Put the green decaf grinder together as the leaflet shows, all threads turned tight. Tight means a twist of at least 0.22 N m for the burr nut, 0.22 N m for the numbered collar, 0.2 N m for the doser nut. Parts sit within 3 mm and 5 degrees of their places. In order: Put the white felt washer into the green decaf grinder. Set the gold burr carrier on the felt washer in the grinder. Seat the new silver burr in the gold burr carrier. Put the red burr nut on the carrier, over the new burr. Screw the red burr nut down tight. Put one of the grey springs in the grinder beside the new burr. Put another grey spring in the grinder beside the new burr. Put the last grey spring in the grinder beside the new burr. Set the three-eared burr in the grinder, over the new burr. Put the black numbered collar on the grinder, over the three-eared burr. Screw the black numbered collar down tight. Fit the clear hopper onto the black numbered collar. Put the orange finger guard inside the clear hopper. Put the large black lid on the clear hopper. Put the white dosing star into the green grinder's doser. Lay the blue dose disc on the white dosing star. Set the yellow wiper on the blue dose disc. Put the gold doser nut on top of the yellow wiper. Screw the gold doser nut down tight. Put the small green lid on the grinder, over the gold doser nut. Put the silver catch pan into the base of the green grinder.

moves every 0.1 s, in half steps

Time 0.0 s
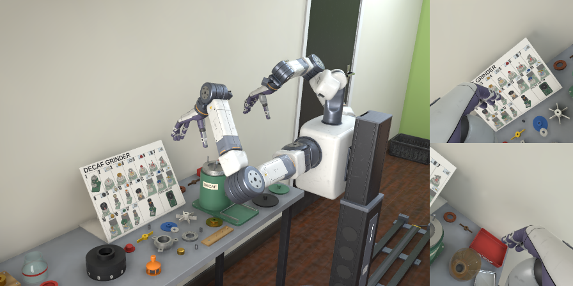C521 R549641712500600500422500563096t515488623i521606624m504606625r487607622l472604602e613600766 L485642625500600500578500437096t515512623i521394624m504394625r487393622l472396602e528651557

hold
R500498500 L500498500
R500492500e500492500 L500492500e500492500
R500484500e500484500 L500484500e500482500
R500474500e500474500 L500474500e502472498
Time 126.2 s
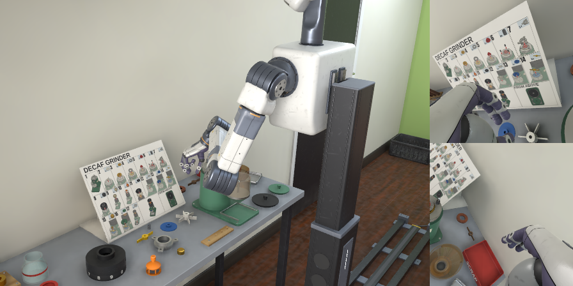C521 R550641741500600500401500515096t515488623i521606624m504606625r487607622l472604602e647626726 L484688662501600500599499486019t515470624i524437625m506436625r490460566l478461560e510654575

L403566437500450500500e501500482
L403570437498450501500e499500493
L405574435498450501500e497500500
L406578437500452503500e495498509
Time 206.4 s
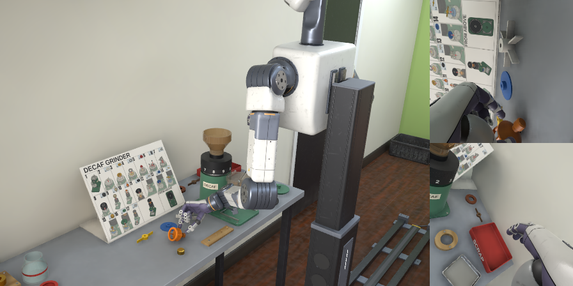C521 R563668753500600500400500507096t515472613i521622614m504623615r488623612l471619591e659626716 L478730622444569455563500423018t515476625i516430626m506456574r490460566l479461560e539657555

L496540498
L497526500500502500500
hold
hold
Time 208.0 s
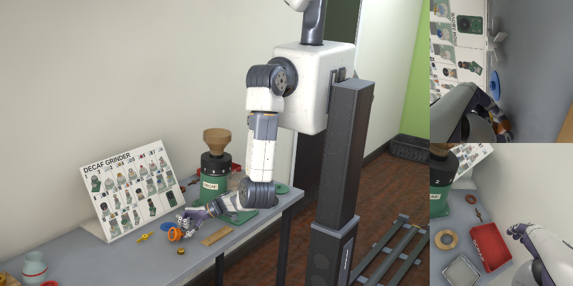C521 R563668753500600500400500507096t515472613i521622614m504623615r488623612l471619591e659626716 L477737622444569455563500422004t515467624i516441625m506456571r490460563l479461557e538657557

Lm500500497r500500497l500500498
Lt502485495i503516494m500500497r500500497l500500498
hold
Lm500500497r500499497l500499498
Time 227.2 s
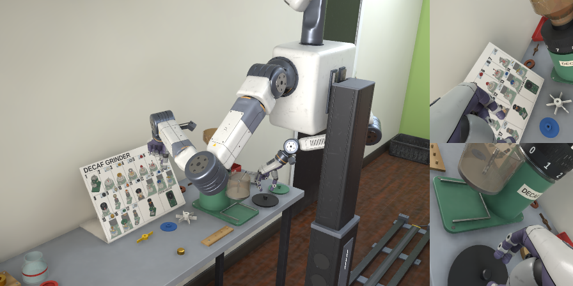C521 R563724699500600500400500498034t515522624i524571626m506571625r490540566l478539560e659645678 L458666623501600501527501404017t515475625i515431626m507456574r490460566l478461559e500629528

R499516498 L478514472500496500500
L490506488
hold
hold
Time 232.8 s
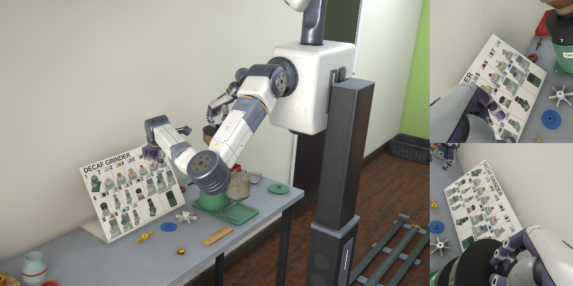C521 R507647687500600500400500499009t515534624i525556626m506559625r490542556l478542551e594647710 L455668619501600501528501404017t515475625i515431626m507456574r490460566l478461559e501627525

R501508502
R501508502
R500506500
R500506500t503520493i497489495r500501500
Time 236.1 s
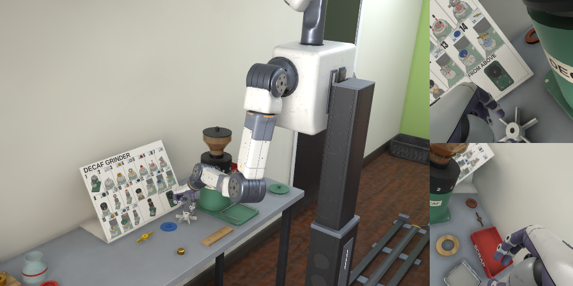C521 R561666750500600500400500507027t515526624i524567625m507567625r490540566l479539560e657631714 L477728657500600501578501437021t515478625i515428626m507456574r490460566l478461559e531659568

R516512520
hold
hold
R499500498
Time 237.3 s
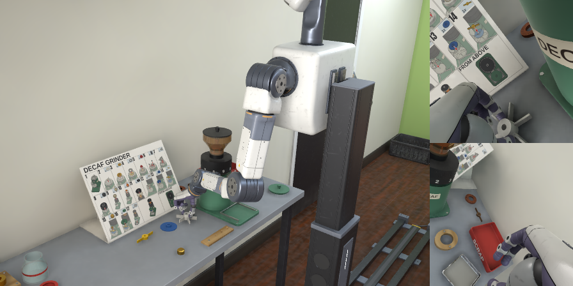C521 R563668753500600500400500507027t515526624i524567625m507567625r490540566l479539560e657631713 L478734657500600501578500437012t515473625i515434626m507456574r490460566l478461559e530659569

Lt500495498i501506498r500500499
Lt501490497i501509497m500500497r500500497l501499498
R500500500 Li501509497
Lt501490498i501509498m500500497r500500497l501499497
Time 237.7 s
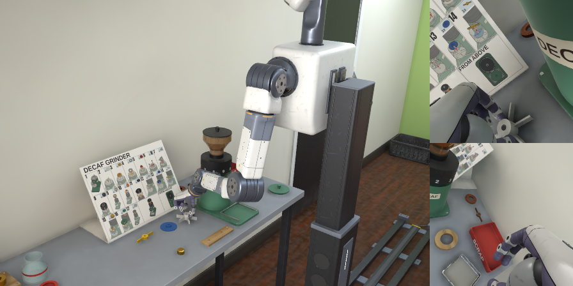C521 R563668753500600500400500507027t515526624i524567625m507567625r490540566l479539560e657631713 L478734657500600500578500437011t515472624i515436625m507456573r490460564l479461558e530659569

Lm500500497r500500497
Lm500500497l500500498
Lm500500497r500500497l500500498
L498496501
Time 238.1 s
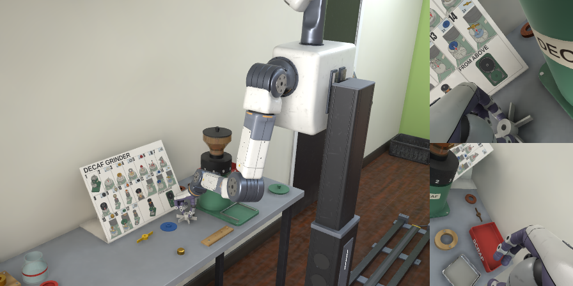C521 R563668753500600500400500507027t515526624i524567625m507567625r490540566l479539560e657631713 L478734657500600501578501437011t515472624i515436626m507456568r490460561l479460555e530659569

L497486500m500500497r500499497l500499498
L495466494
L491444482499502498500m500500497r500499498l500499498
L498416476499504498500
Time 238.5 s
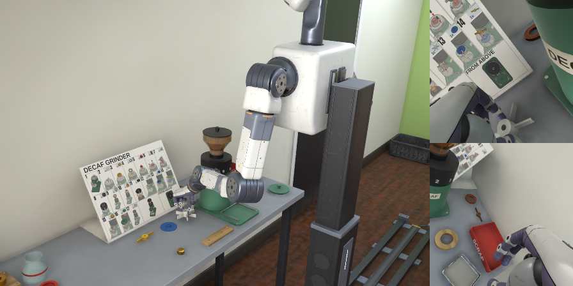C521 R563668753500600500400500507027t515526624i524567625m507567625r490540566l479539560e657631713 L477730656500600500578501437011t515472624i515436626m507456566r490459558l478459553e529658566

L514394473500508500500m500499497r500499498l500499498
L541382480500508500500
L561384487500510500500
L581392499499510498500
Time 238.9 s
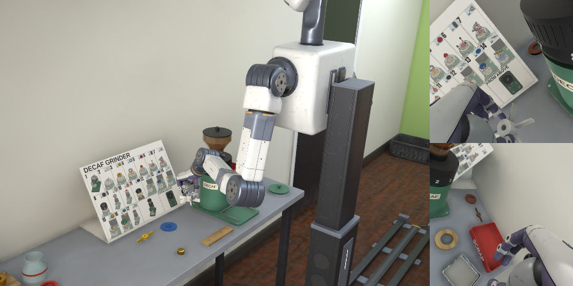C521 R563668753500600500400500507027t515526624i524567625m507567625r490540566l479539560e657631713 L481709651500600500575500434011t515472624i515436626m507455563r490458556l478458551e530656556

L592402506499510498500e524500486
L602412513499510498500
L608420516500510500500
L614430524500510500500
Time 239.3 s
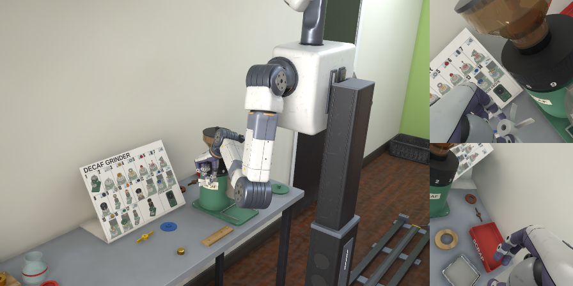C521 R563668753500600500400500507027t515526624i524567625m507567625r490540566l479539560e657631713 L502689653500600500570500428011t515472624i515436626m507455562r490458556l478458551e536657555

L616440530500510500500e549510535
L617454540499510498500e517510540
L609472546499508498500e486510547
L586500549500506500500e486510547
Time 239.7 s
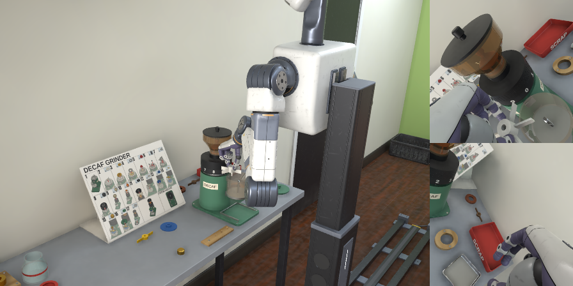C521 R564668753500600500400500507027t515526624i524567625m507567625r490540566l479539560e657631713 L525679660500600500565500424011t515472624i515436626m507455562r490458556l478458551e541659563

L553532547500504500500e500508538
L523548538499504498500
L503546526
L494532515502502499500
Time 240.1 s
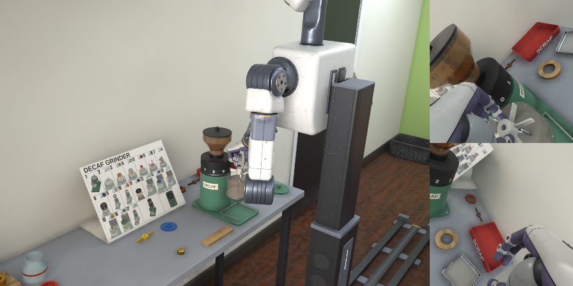C521 R563668753500600500400500507027t515526624i524567625m507567625r490540566l479539560e657631713 L532685667500600499563500423011t515472624i515436626m507455562r490458556l478458551e540660568

hold
hold
hold
hold
hold
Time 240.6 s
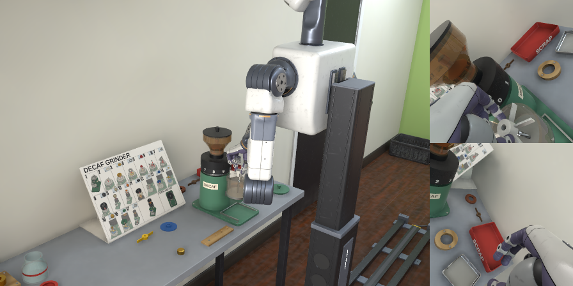C521 R563668753500600500400500507027t515526624i524567625m507567625r490540566l479539560e657631713 L531688668500600500563500422011t515472624i515436626m507455562r490458556l478458551e540660568

L500502500
L497504500
L497508500498500501500
L498510501
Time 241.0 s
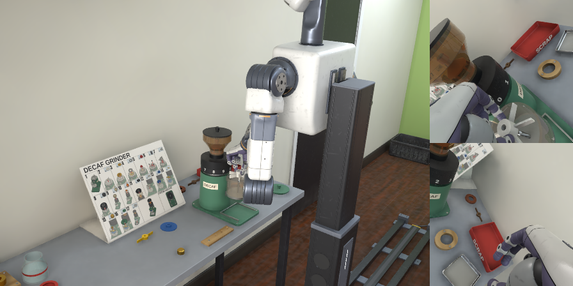C521 R563668753500600500400500507027t515526624i524567625m507567625r490540566l479539560e657631713 L530689668500600500563500422011t515472624i515436626m507455562r490458556l478458551e540660568

L501510502
L501512502
L500512500
L499512498
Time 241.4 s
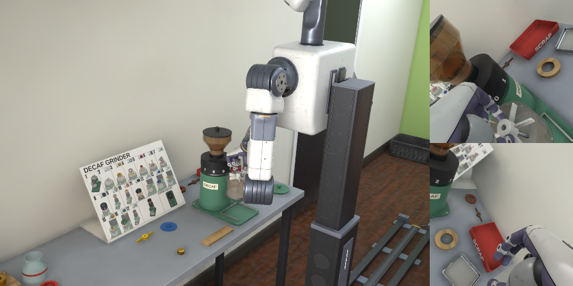C521 R563668753500600500400500507027t515526624i524567625m507567625r490540566l479539560e657631713 L531691669500600500563500422011t515472624i515436626m507455562r490458556l478458551e540660568

L499512498
L500512500
L500512500
L500512500
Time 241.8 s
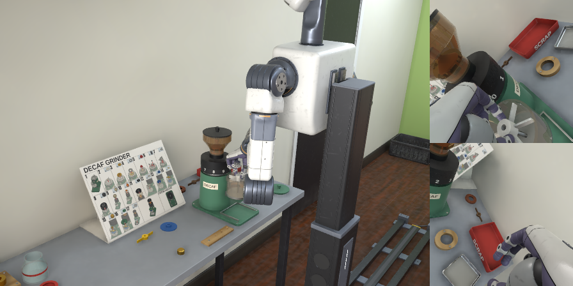C521 R563668753500600500400500507027t515526624i524567625m507567625r490540566l479539560e657631713 L531694669500600500563500422011t515472624i515436626m507455562r490458556l478458551e540660567

L500512500
L500512500
L500512500
L500512500
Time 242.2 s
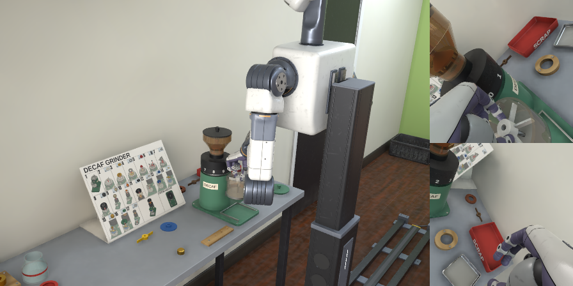C521 R563668753500600500400500507027t515526624i524567625m507567625r490540566l479539560e657631713 L531696669500600500563500422011t515472624i515436626m507455562r490458556l478458551e540660567

L500512500
L500512500
L500512500
L500512500
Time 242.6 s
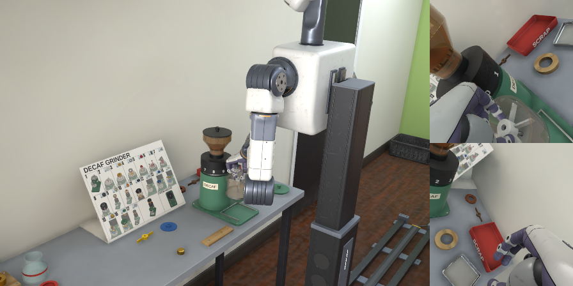C521 R563668753500600500400500507027t515526624i524567625m507567625r490540566l479539560e657631713 L531698669500600500563500422011t515472624i515436626m507455562r490458556l478458551e540660567

L499512498
L499512498
L500512500
L500512500
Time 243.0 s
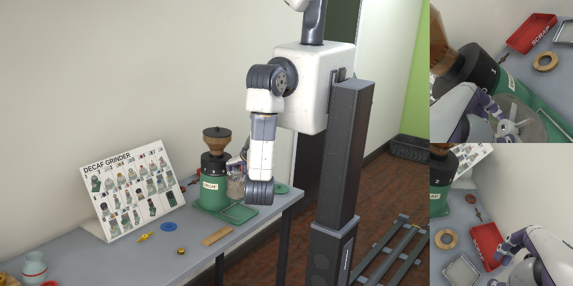C521 R563668753500600500400500507027t515526624i524567625m507567625r490540566l479539560e657631713 L531701669500600500563500422011t515472624i515436626m507455562r490458556l478458551e540660566

L500512500
L500512500
L500512500
L500512500
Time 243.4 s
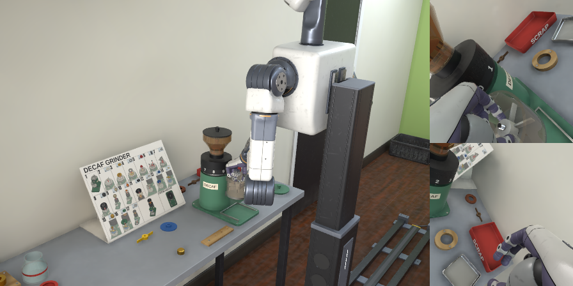C521 R563668753500600500400500507027t515526624i524567625m507567625r490540566l479539560e657631713 L531703669500600500563500422011t515472624i515436626m507455562r490458556l478458551e541660566

L500508500
L500506500
L500504500
L500504500
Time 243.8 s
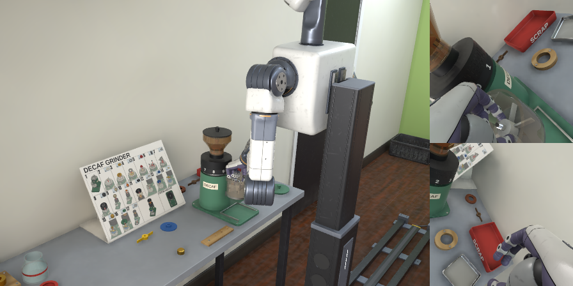C521 R563668753500600500400500507027t515526624i524567625m507567625r490540566l479539560e657631713 L531704669500600500563500422011t515472624i515436626m507455562r490458556l478458551e541660566

hold
L500502500
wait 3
Lt501496499i501505499
Lt501500500i500501500
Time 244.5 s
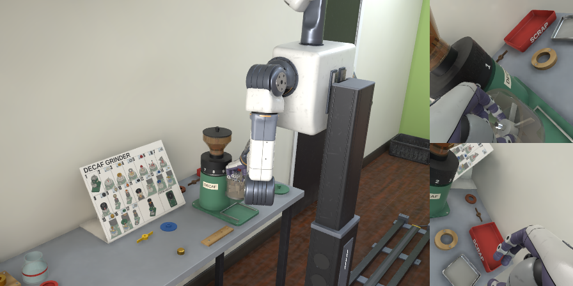C521 R563668753500600500400500507027t515526624i524567625m507567625r490540566l479539560e657631713 L531705669500600500563500422011t515472624i515436626m507455562r490458556l478458551e541660566

Lt500502500i500498500
Lt500504500i500496500
Lt500504500i500495500
Li500495500m500500501r500500501l500500501
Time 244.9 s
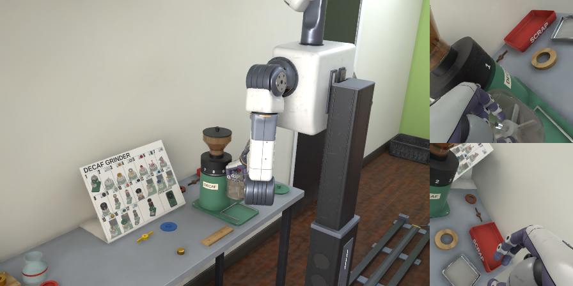C521 R563668753500600500400500507027t515526624i524567625m507567625r490540566l479539560e657631713 L531705669500600500563500422017t515476624i515432626m507455562r490458556l478458551e541660566

Lt500501500i500498500m500501505r500500503l500502504
Lm500502507r500501503l500501503
Lm499502508r500502506l501502505
Lm499500506r500500504l500500503
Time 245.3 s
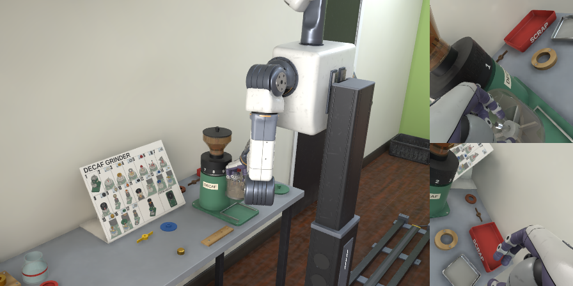C521 R563668753500600500400500507027t515526624i524567625m507567625r490540566l479539560e657631713 L531705669500600500563500422018t515477624i515430626m507457569r490459560l478460555e541660566

L500488500m499499504r500500503l500500503
L500468500m500500502r500500502l500500502e493500501
L500444500t500501500i500499499m500500502
L502426499r500500502
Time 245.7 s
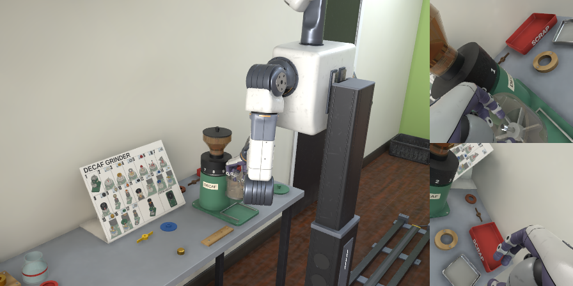C521 R563668753500600500400500507027t515526624i524567625m507567625r490540566l479539560e657631713 L531701669500600500563500422018t515477624i515429626m506457573r490459563l478460558e540660566

L501418492500506500500r500500502l501500501
L502420478500516500500
L486440463500526500500
L456464451500534500500l500501501e418480445
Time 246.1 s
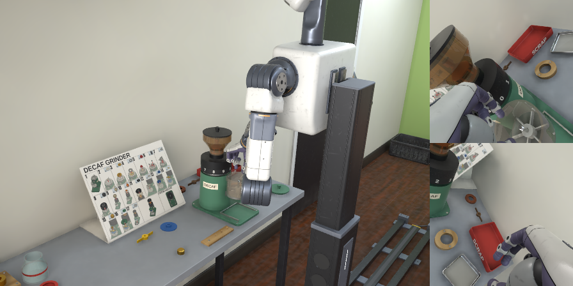C521 R564668753500600500400500507027t515526624i524567625m507567625r490540566l479539560e657631713 L531684665500600500556500417020t515477624i515429625m506457574r491459565l479460559e537659564

L419496447499544498500
L395524446499554498500
L384546452499562498500
L383558456500566500500
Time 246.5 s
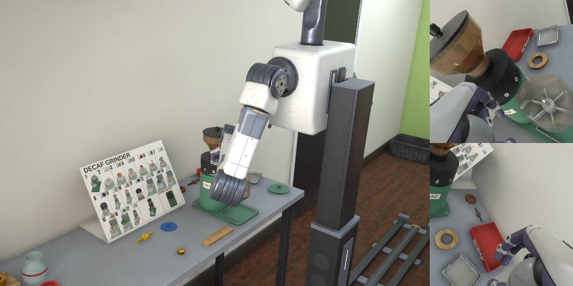C521 R563668753500600500400500507027t515526624i524567625m507567625r490540566l479539560e657631713 L513687655500600499524499403020t515477624i515429625m506457574r491459566l479461560e512649550

L385564462502568499500
L390566465502566499500
L395568468502564499500
L399570470502562499500
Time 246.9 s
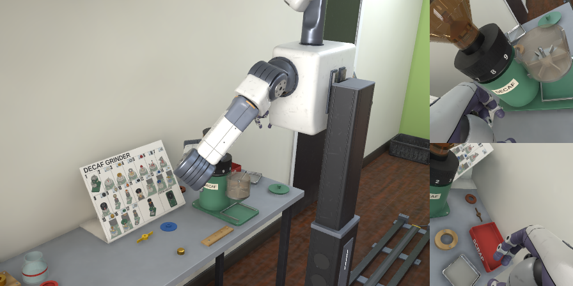C521 R563668753500600500400500507027t515526624i524567625m507567625r490540566l479539560e657631713 L492700648499600499480499402020t515477624i515429625m506457574r491459566l479461560e489632545

L401572472500560500500
L402578473500560500500
L404584477502560499500
L414588479502554499500
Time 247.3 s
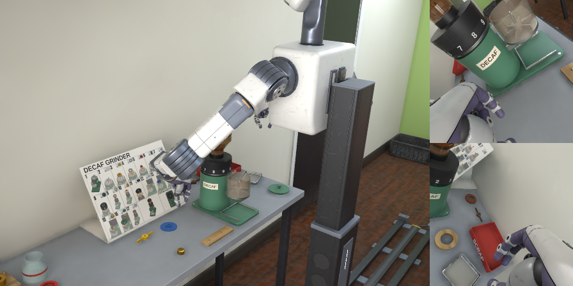C521 R563668753500600500400500507027t515526624i524567625m507567625r490540566l479539560e657631713 L472715642500600499443499418020t515477624i515429625m506457574r491459566l479461560e482631556

L428584483502544499500
L454568488500530500500
L475548492501518502500
L491526495500510503500
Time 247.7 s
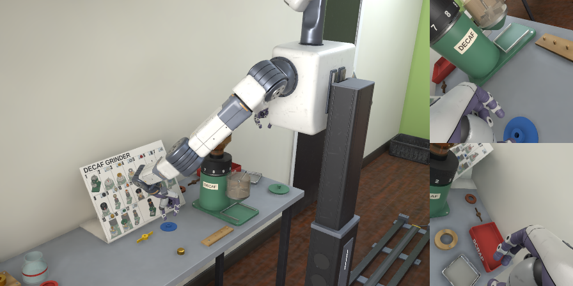C521 R563668753500600500400500507027t515526624i524567625m507567625r490540566l479539560e657631713 L462728640501600501426501433020t515477624i515429625m506457574r491459566l479461560e482636573

hold
hold
hold
hold
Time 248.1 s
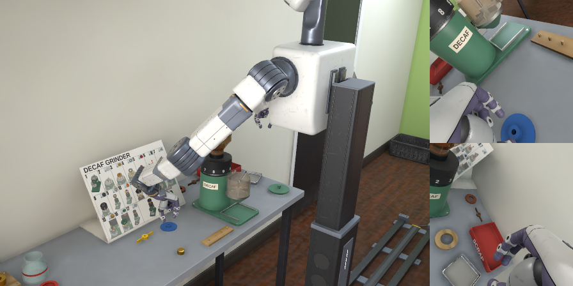C521 R563668753500600500400500507027t515526624i524567625m507567625r490540566l479539560e657631713 L461730639500600500425500434020t515477624i515429625m506457574r491459566l479461560e483636575

hold
L499514498
L498528497500498500500
L499534498
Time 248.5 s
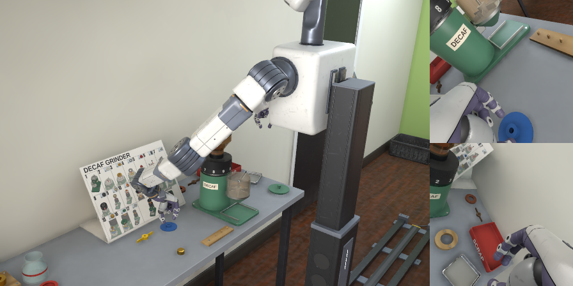C521 R563668753500600500400500507027t515526624i524567625m507567625r490540566l479539560e657631713 L461732639500600500425500434020t515477624i515429625m506457574r491459566l479461560e483637577

L499530498
L500518500
hold
hold
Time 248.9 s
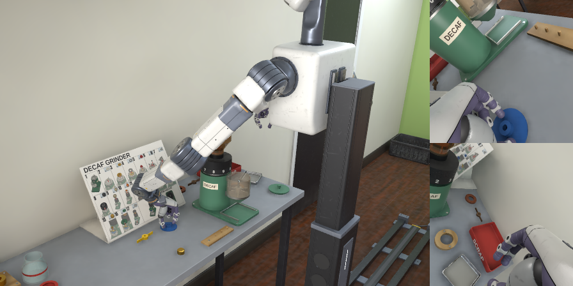C521 R563668753500600500400500507027t515526624i524567625m507567625r490540566l479539560e657631713 L461736639500600500425500434020t515477624i515429625m506457574r491459566l479461560e485638580

hold
hold
L500502500
Lt500495500i500504500
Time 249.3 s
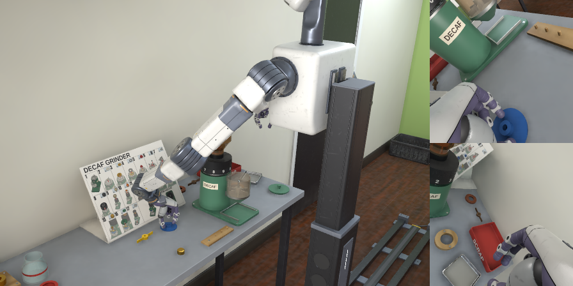C521 R563668753500600500400500507027t515526624i524567625m507567625r490540566l479539560e657631713 L461736639500600500425500434020t515477624i515429625m506457574r491459566l479461560e485638580

hold
Lt500495500
Lt500495500i500504500
hold
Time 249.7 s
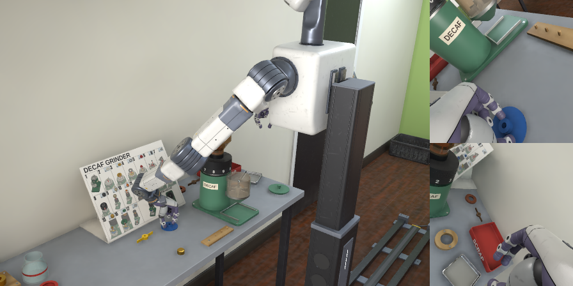C521 R563668753500600500400500507027t515526624i524567625m507567625r490540566l479539560e657631713 L461736639500600500425500434012t515472625i515433625m506457574r491459566l479461560e485638580

L500502500t500495500i500501500
Lt500495500i500498500
Lt500495500
Lt500495500
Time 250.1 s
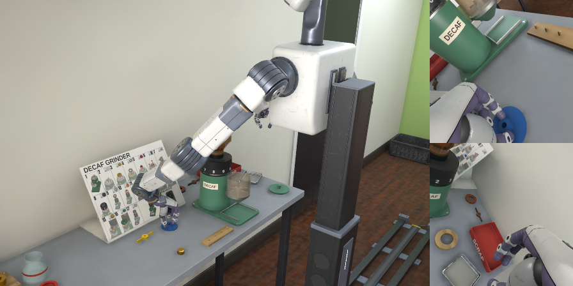C521 R563668753500600500400500507027t515526624i524567625m507567625r490540566l479539560e657631713 L461736639500600500425500434007t516466625i515431625m506457574r491459566l479461560e485638580

Lt500495500
Lt500499500
Lt500497499i500505499m500500499l500500499
Lt500495498i501509498m500500497r500500497l501500497
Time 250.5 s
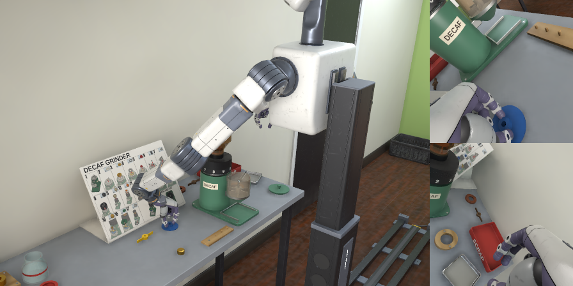C521 R563668753500600500400500507027t515526624i524567625m507567625r490540566l479539560e657631713 L461736639500600500425500434005t516464625i515431625m506457574r491460565l479461559e485638580

hold
Lt500494498m500500497
Lm500500497r499500497l500500497
Lm500500497
Lm500500497r500500497
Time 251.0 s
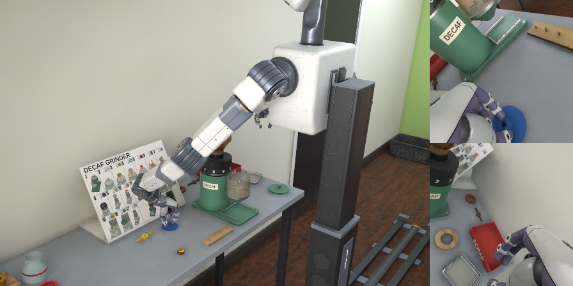C521 R563668753500600500400500507027t515526624i524567625m507567625r490540566l479539560e657631713 L461736639500600500425500434004t516464624i516432625m506456569r490460561l479461555e485638580

Lm500500497r500499497l500499498
L500498500
L500492500m500500497
L500480500500498500500
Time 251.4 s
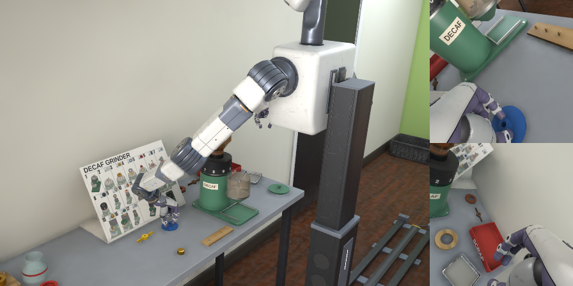C521 R563668753500600500400500507027t515526624i524567625m507567625r490540566l479539560e657631713 L461736639500600500425500434004t516464624i516432625m506456566r490459558l478460553e485638580

L504456502500490500500m500499498r500499499l500499499
L512432503500480500500
L533414509499466498500
L551404516499456498500
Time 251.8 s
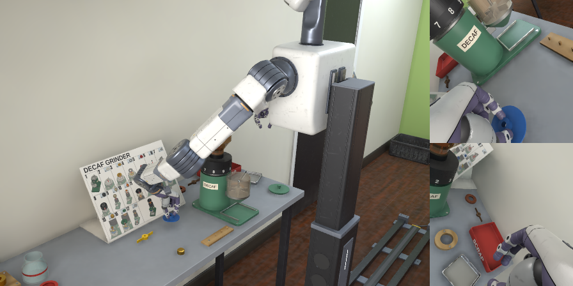C521 R563668753500600500400500507027t515526624i524567625m507567625r490540566l479539560e657631713 L464724640499600499434499425005t516464624i516432625m506456564r490458557l478459552e483635566

L569406522500448500500
L580412526502444499500
L589420528502442499500
L591428530500442497500e525500452
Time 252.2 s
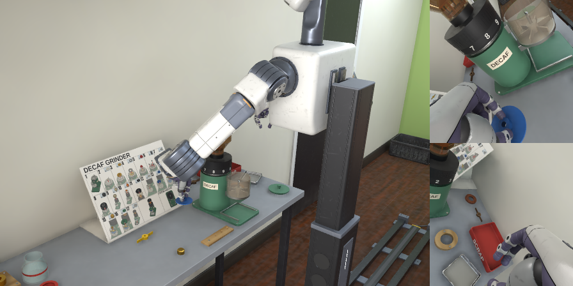C521 R563668753500600500400500507027t515526624i524567625m507567625r490540566l479539560e657631713 L478707644499600499465499406005t516464624i516432625m506455564r490458557l478459552e483629549

L592436532500440497500e545526467
L599440534502436499500e570554482
L604442537500434500500e591576502
L609444541500430500500
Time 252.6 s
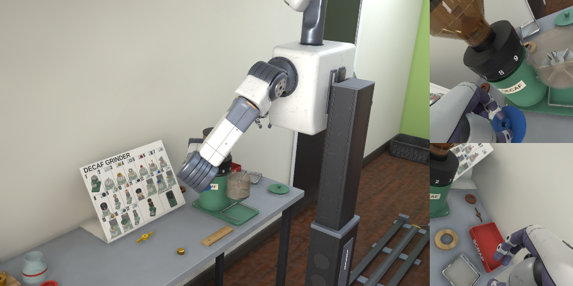C521 R563668753500600500400500507027t515526624i524567625m507567625r490540566l479539560e657631713 L497695650500600500505500400005t516464624i516432625m506455564r490458557l478459552e495638545

L612450544500430500500
L614458547498434501500
L614468550498438501500
L607482550498448501500
